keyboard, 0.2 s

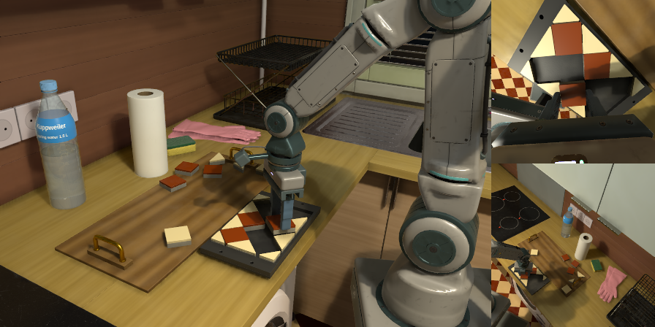R 84 503 799, 0 100 0, -28 0 96, 49. Base. Camera 559, 1 43 90, 100 -2 0

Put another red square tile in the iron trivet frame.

> a1 f3 x10
